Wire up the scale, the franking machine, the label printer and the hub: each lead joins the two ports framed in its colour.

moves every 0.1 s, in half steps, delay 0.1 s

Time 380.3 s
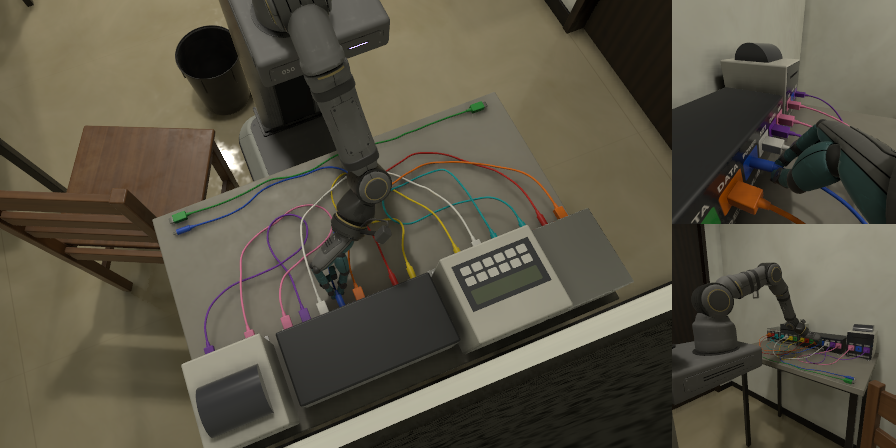C569 R488729300521574436405501469000t511534604i513547606m505537554e478639388

R486478514502504500500t501493500i499506499
R478470515502518500500t501493501i499506500m500500504
R465466519504532501500t501495500
R454468524504540501500t500498500i500502500
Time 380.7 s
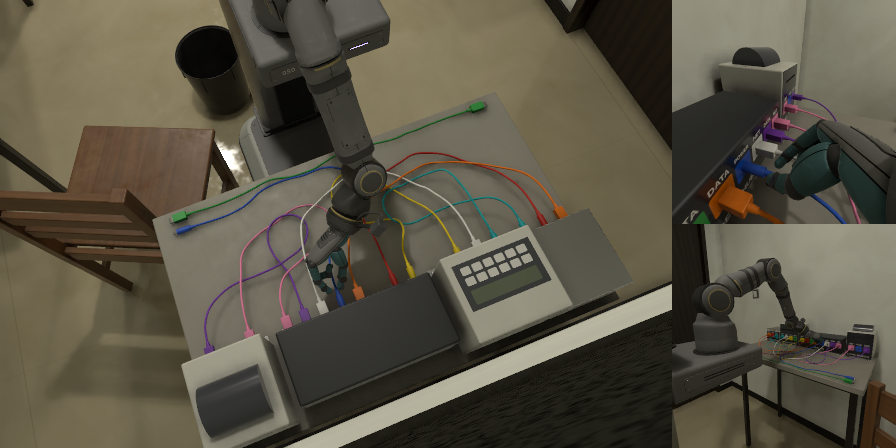C569 R485725303518575436404501473006t513526605i513552605m505536562e477635390

R443476530506544501500
R436488535506546501500
R432496539506546501500
R430500540506546501500
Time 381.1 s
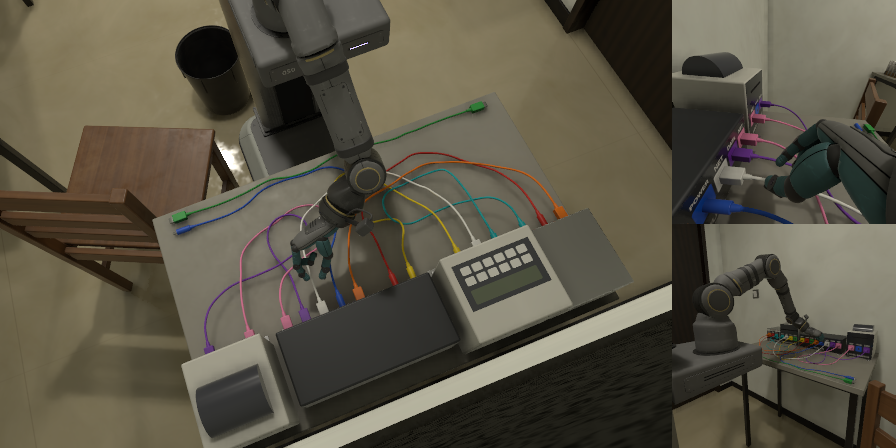C569 R475722308501577436400501499007t513525604i513553605m505536563e475633391

R428502540506546501500
R428502540506548499500
R428502540506548499500
R428502538504546499500
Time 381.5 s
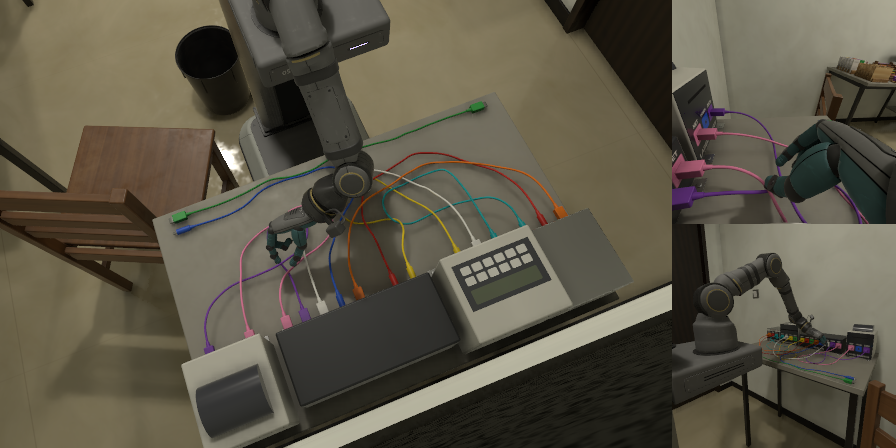C569 R462722316484579441404501527007t513525604i513553605m505536563e472633390

R428502538504546499500
R428502538504546499500
R428504540507546497500
R426506540505546497500
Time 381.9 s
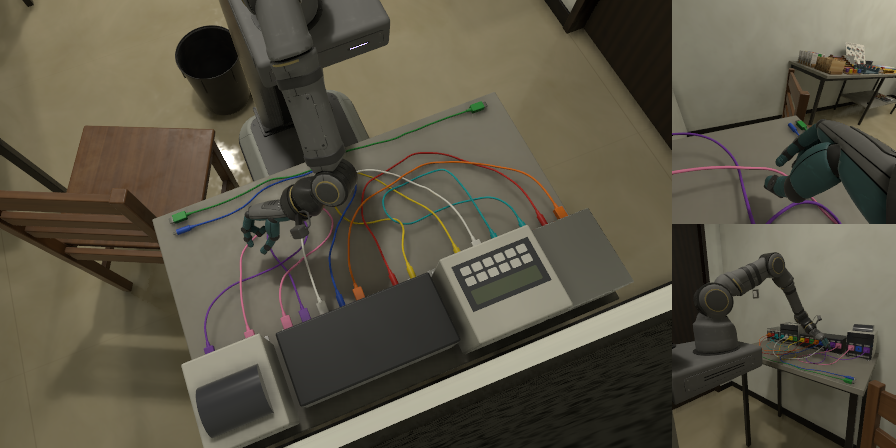C569 R450722322471580448414501550007t513525604i513553605m505536563e469633389

R426508540505546497500
R424510538505548497500
R424512538505548497500
R424516538505546497500
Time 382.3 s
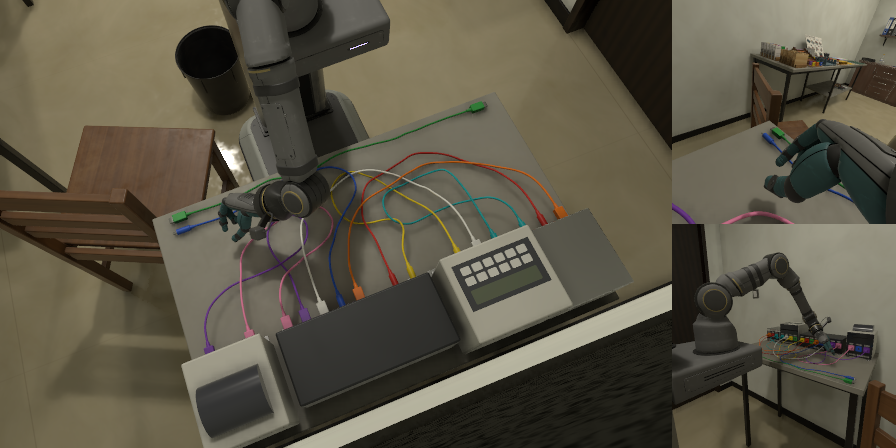C569 R435724330458583463434501575007t513525604i513553605m505536563e462636387

R428518536503542496500
R435520533503538496500
R448516525503532496500
R461514519502524498500
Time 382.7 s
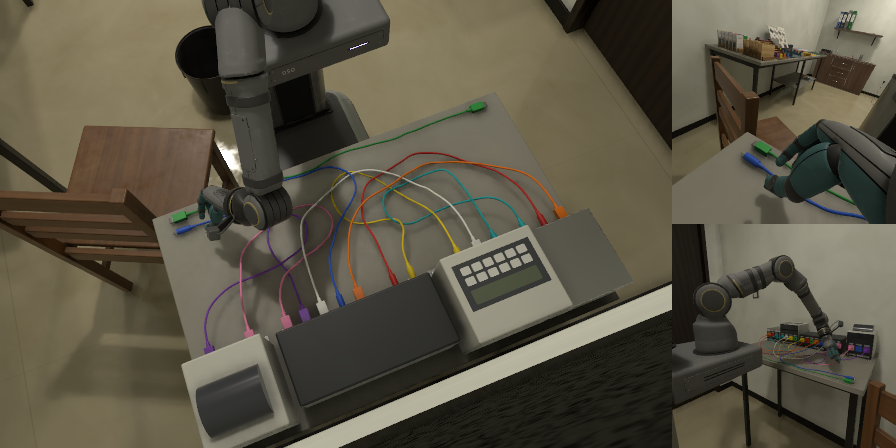C569 R422728337452584476456500590007t513525604i513553605m505536563e455640386

R476508511500514500500
R489504506500506500500
hold
hold
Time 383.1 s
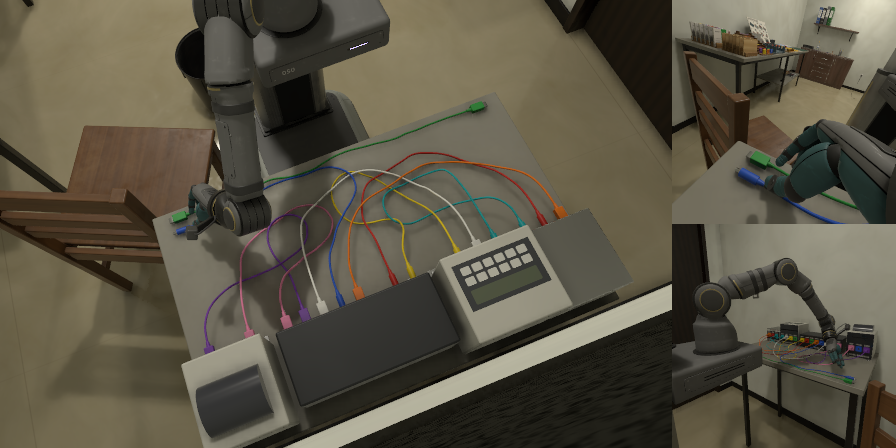C569 R418729339451585480463500593007t513525604i513553605m505536563e454642386

hold
R491508495
R481518491
R471530490
R469536490
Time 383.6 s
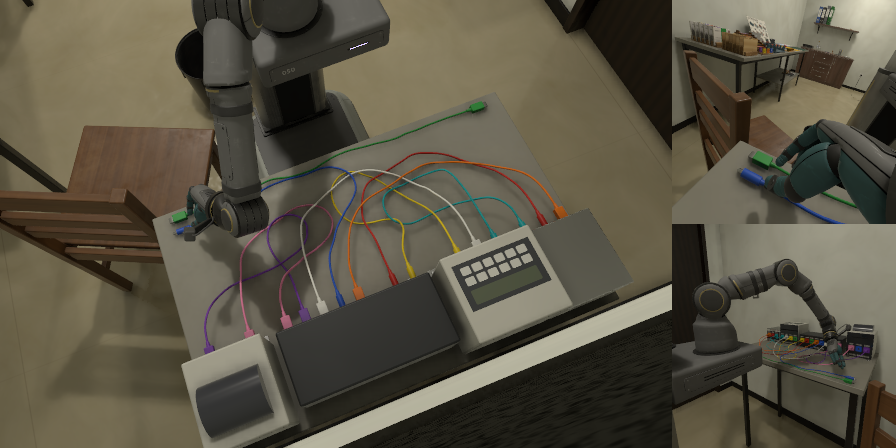C569 R416730339451585480463500593007t513525604i513553605m505536563e453643385

R477538491
R487536494
R494526497
R498518500
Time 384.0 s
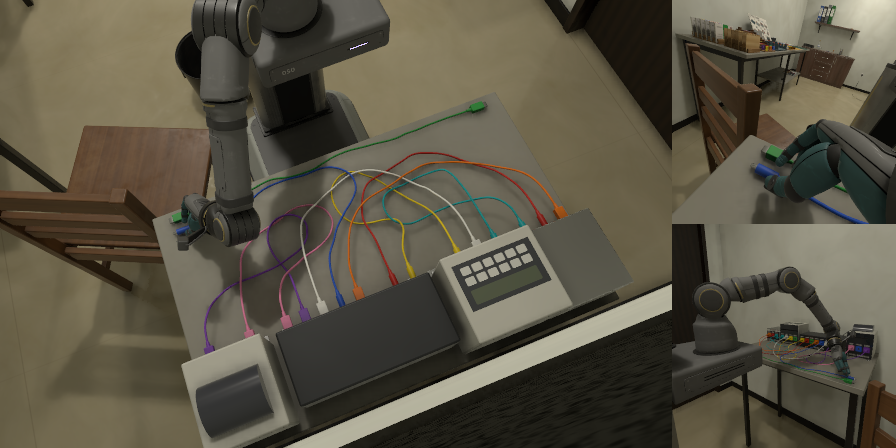C569 R412737337451585481464500593007t513525604i513553605m505536563e451650383

hold
hold
hold
Rt500503500i500499500
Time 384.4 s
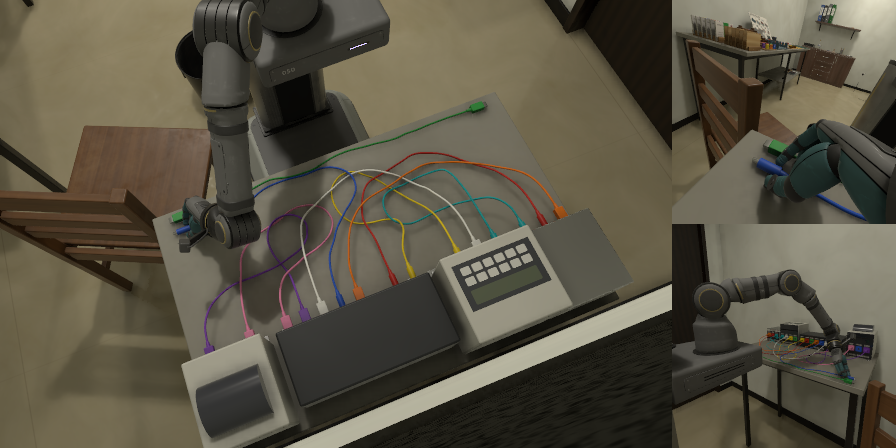C569 R412739337451585480463500593007t513525604i513553605m505536563e451651383

Rt500505500i500497500
hold
Rt499505500i500497500
Rt499505500i500496500
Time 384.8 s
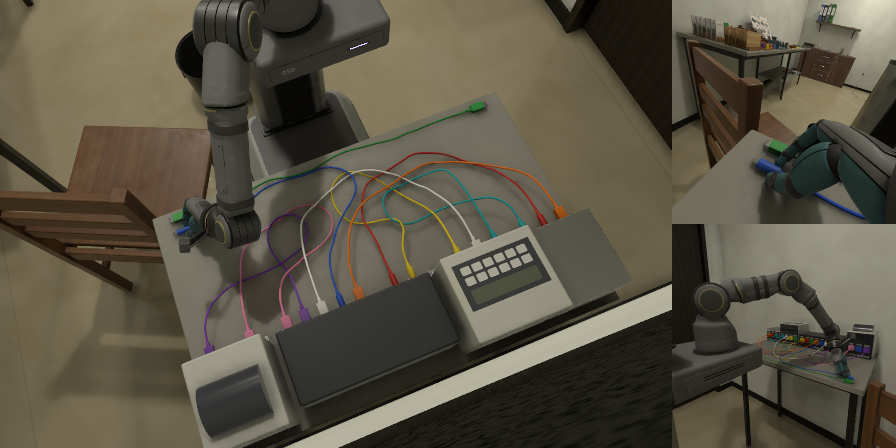C569 R412739337451585480463500593002t514528605i513551605m505536563e451651383

Rt499503499i500498499m500500499
Rt500507497i501494498m500500498
Rt500508497i501493498m500500497
Ri501493498
Rm500500497
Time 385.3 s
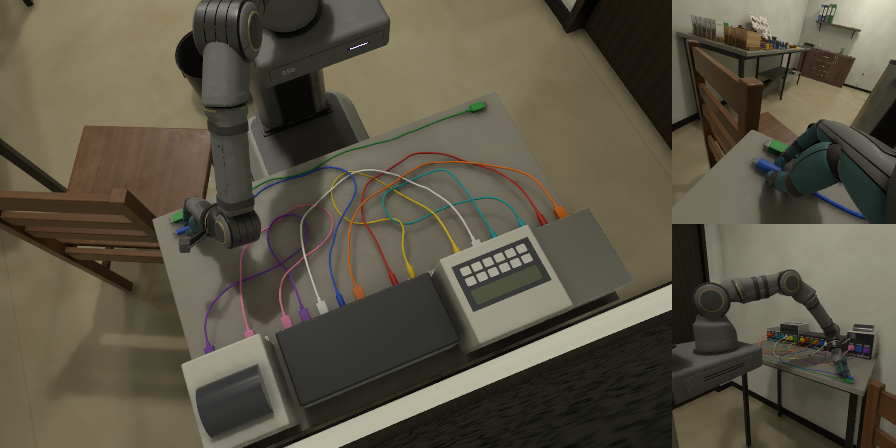C569 R412739337451585480463500593000t514530604i513550605m505536560e451651383

Rt499506498i501494498
Rt499504499i500497499m500500497
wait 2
R500494500t499505499i501495499
R500488500t499506498i501494498m500501499
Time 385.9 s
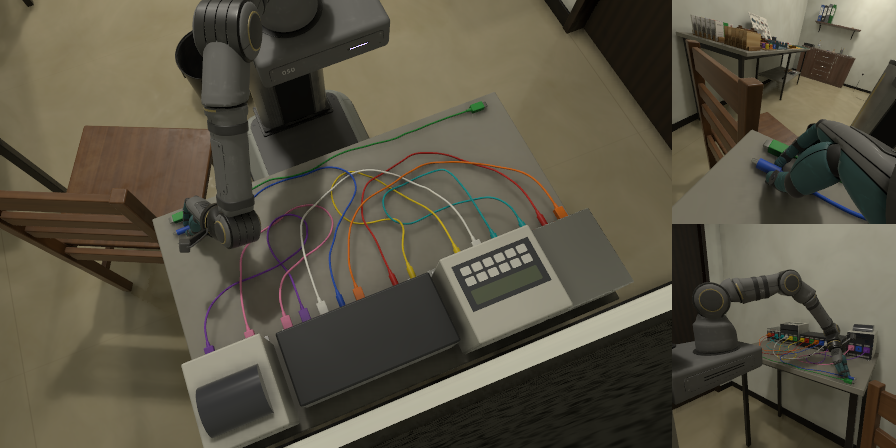C569 R412739337451585480463500593001t513530604i513550605m505537557e451651383

R497476506t500505498i501495498
R494470513t500504499i500497499
R488474527500498500500t501504499m500500501
R484486538
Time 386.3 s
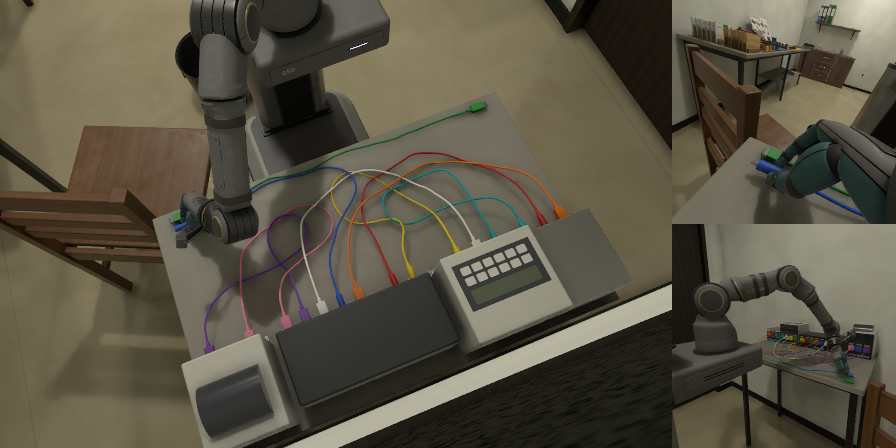C569 R411735339451585480463500593002t513530604i513550605m505537556e451646384

R484496538
R488500531
hold
hold
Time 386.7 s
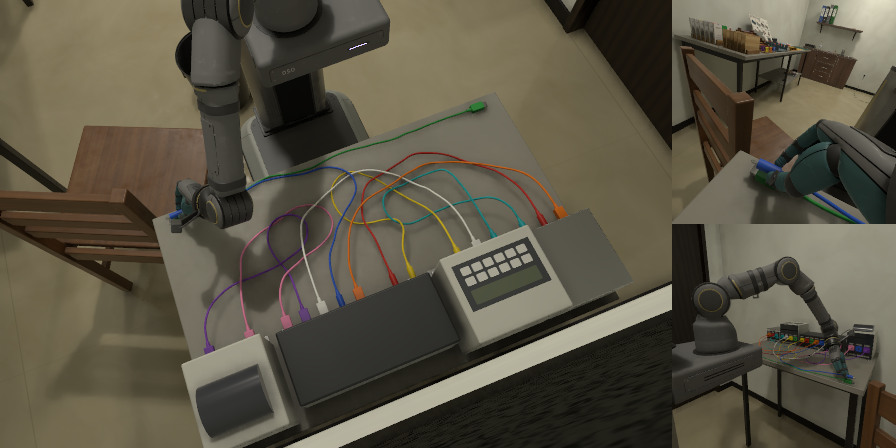C569 R409734344451585480462500593001t513530604i513550605m505537557e450642386

R500498500500498500500
R500498500
hold
R500500500
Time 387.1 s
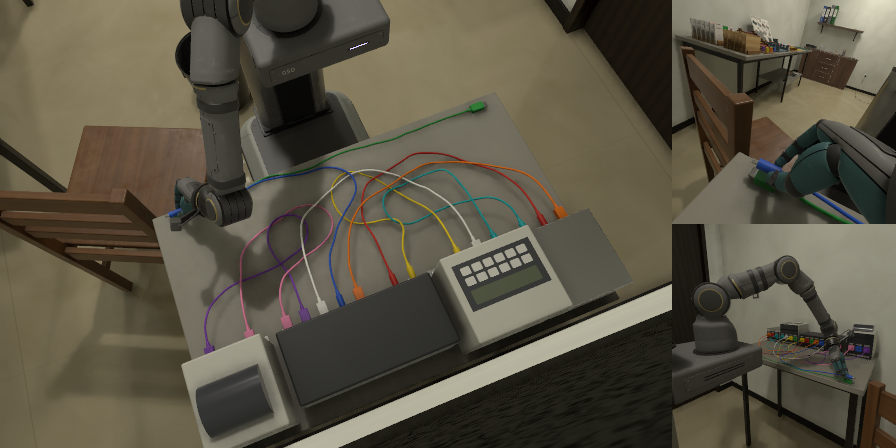C569 R409734345451585479462500592001t513530604i513550605m505537557e450641387

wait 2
R500504498
R503508496
R503510496
R502512498500498500500
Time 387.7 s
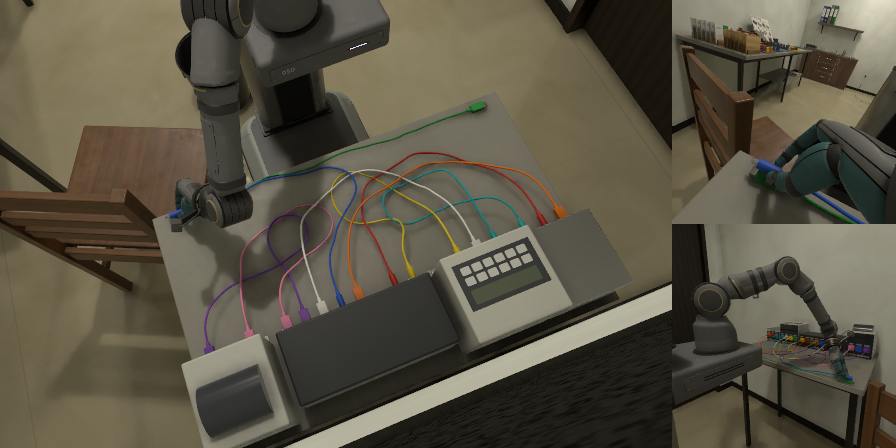C569 R409735344451585479462500592001t513530604i513550605m505537557e450642386

R500512500
R500512502
R500510502
hold
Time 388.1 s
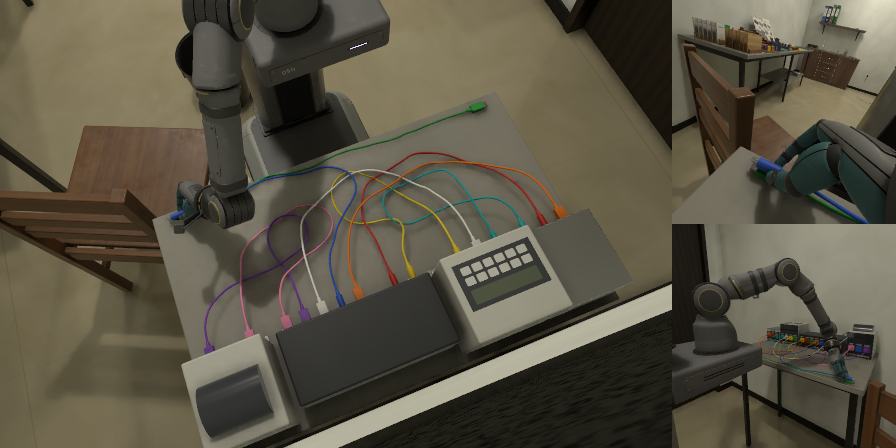C569 R409737344451585479461500592001t514530604i513550605m505537557e450643386

hold
R501492496500496500500t499506498i501494498
R503478492500490500500t500512496i502489496
R506458485500482500500t501519493i503482493m500500499
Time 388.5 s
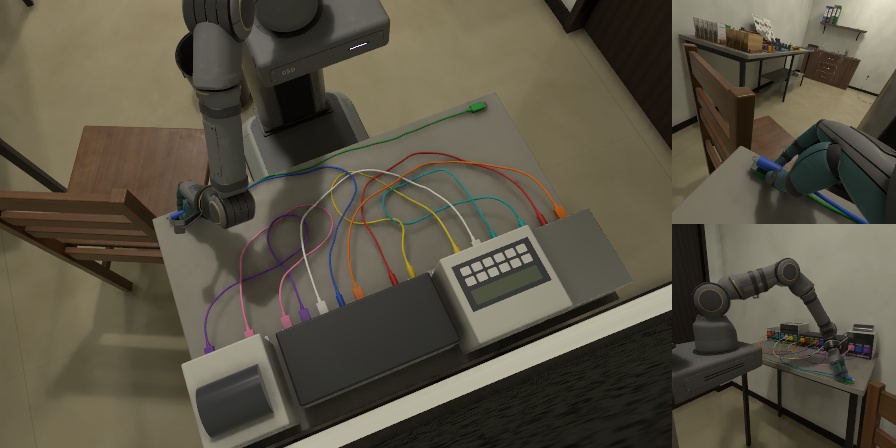C569 R409737344451585478460500591001t514530604i513550605m505537557e450643386

R509442479500476500500t501514495i502486495m500500498
R514436470500468498500t500508497i501491497
R518436462500460498500m500500498
R523450453502456500500m500500498
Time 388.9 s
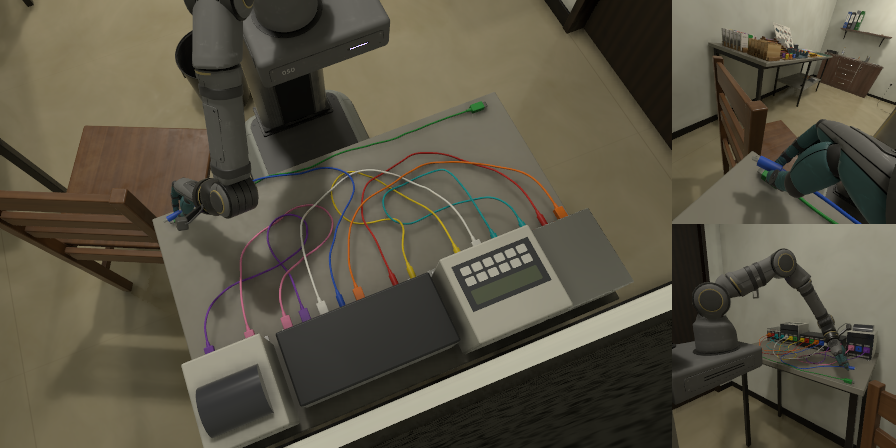C569 R411727340456585471446501584001t514530604i513550605m506537555e451636389

R526466445502454500500
R527486439500454500500
R527496435500454498500
R529500436500452500500
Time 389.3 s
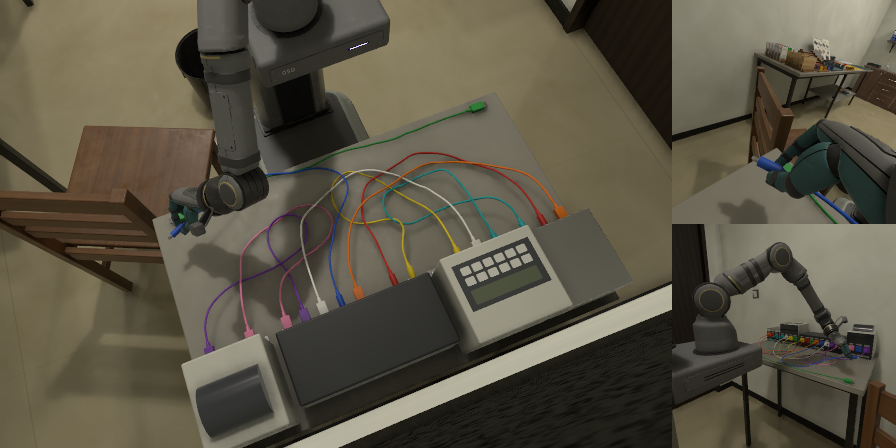C569 R416721330466585460424500565001t514530604i513550605m506537553e454631391

R529502436500452500500m500501499
R529502436500452500500
R527502435500454498500
R529502436500454500500t501511497i502489496
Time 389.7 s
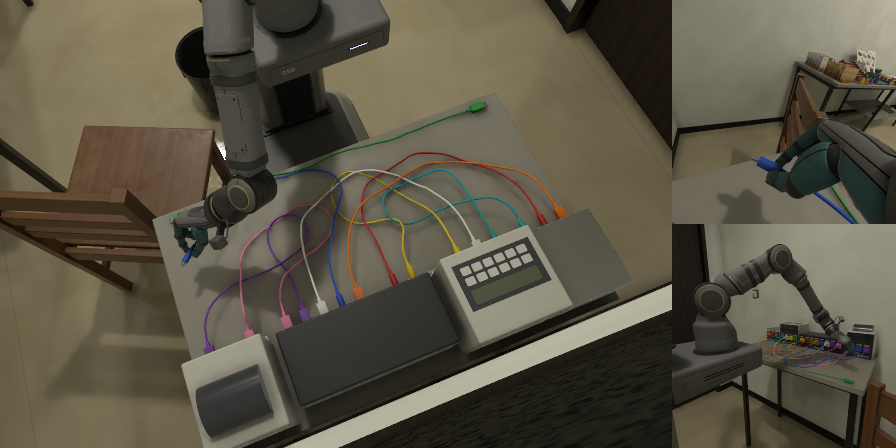C569 R422722316481586452407500538001t514530604i513550605m506538553e455632390

R529502436500454500500t501513496i502487495
R530502434500454500500t502515495i503485494
R528502433502454498500t502517493i503483493
R528502433502454500500t502518493i504481492
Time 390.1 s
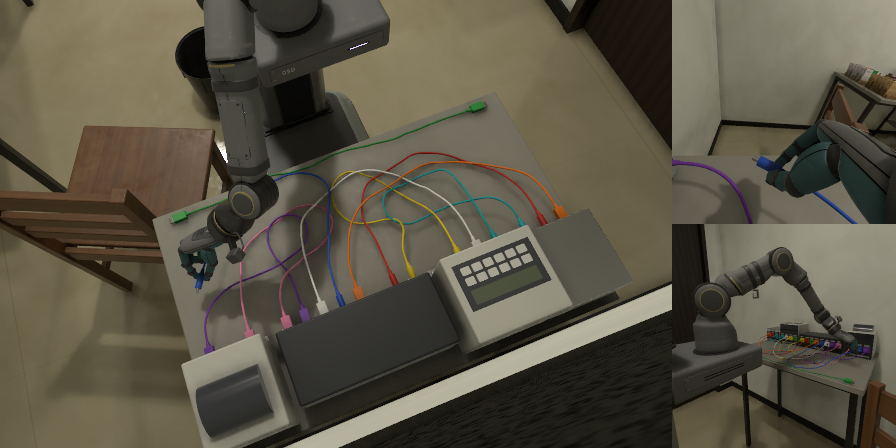C569 R428723305495586449401500510001t514531604i513549605m506538553e455635389

R528502433500454500500t502519492
R530508432500454500500i504481491
R530514432500454500500
R527520437500458500500
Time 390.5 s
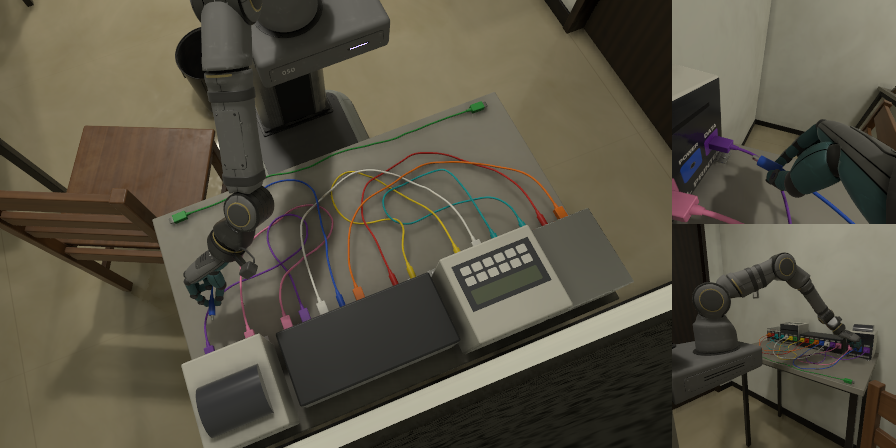C569 R434724292509587451402500482000t514531604i513549605m506538553e453639387

R522522447500466500500
R516518460498476498500
R510514471498484498500
R506508485500490500500t501516494i503484494
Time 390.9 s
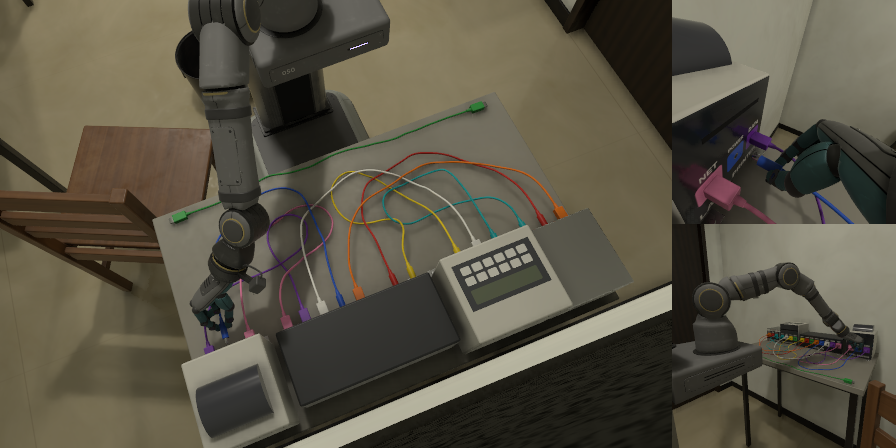C569 R437727285518586453406500465000t514531604i513549605m506538553e451646384

R503504492500496500500t500510497i502490497
R500500498t500508497i501492497
Ri501491497
hold
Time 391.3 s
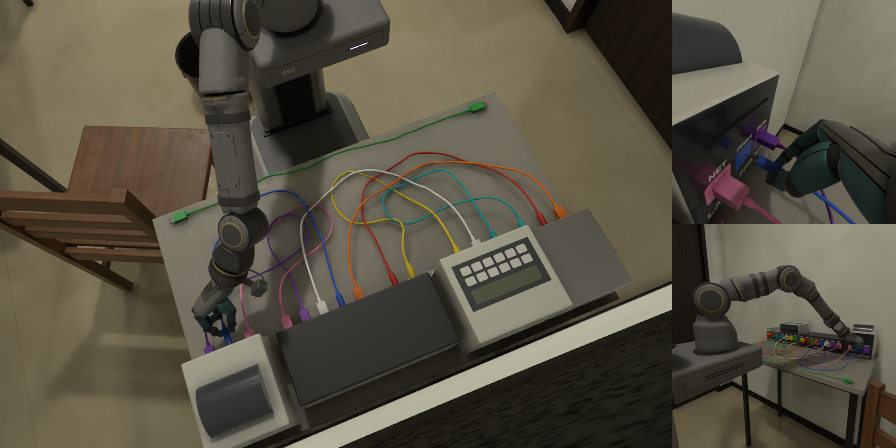C569 R438728284518587453407500464001t514530604i513550605m506538553e451647384

hold
R503502496
R503504492
R505506491
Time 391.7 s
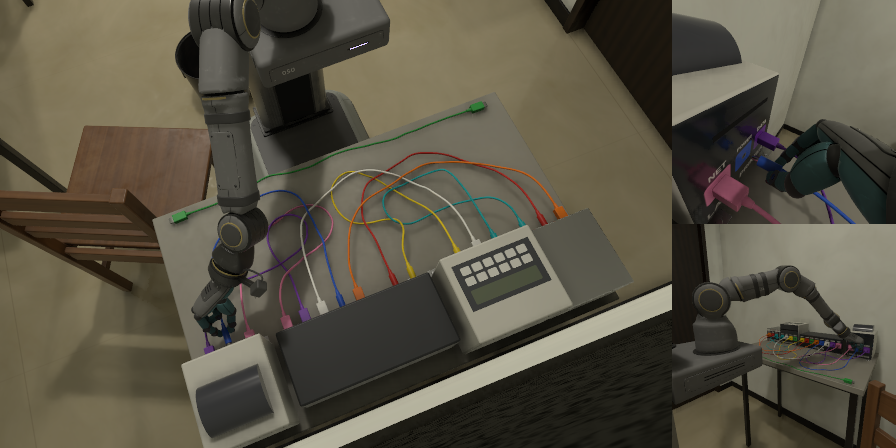C569 R438728283519586453407500464001t514530604i513550605m506538553e451648384

R503504490
R503504490
R503500490
R503500492
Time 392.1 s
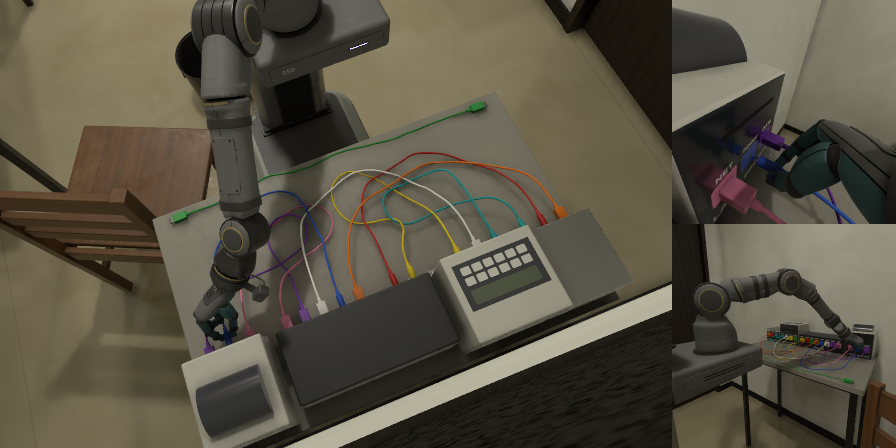C569 R438729282519586453407500464001t514530604i513550605m506538553e451650383

R505500493
R505500493498508500500
R507498491498514500500
R507498493500514500500t501509497i501490496
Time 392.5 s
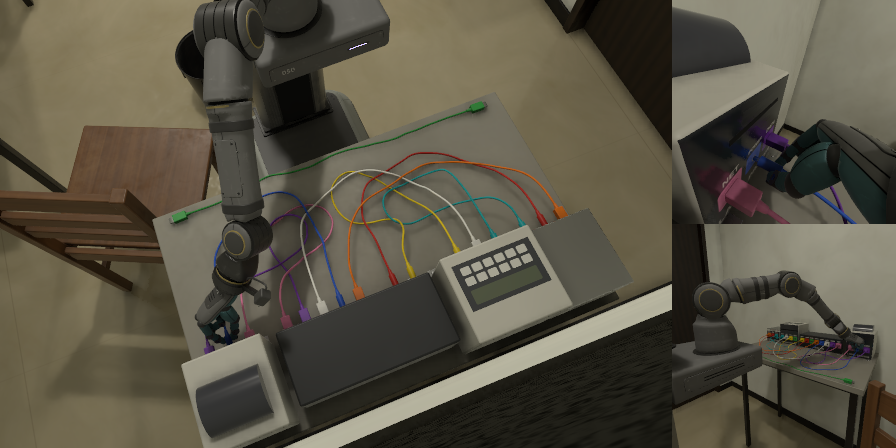C569 R439729280518586453406500466001t513530604i513550605m506538553e452652382

Rt502511496i502488495
Rt503513496i503486495
Rt503515495i503484494
Rt504517494i503482493
